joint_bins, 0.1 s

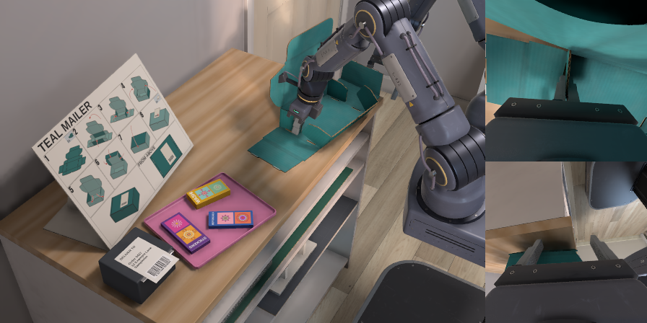R joints -3 41 -42 108 49 56 29, 410 -265 30, 6 55 -83, -99 11 0, 95. L joints -31 57 -16 92 -20 30 38, 531 28 16, 22 0 -98, -1 -100 0, 2. Torso joints 514. Base. Camera -82 1233 1040, 42 -63 -65, -84 -55 0

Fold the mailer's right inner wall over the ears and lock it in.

125 128 130 130 130 127 130 220 128 128 128 128 128 128 128 0 128 128 128 128
